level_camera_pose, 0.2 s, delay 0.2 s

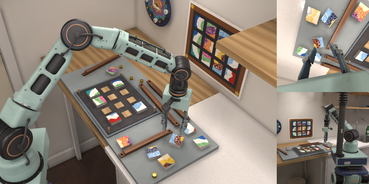R 136 911 847, -1 100 1, -95 -1 32, 57. Base. Camera 1000, 0 65 76, 100 0 0
R534728462499600501405499532057 B500500500

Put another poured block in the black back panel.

R538734457500600500408500540057
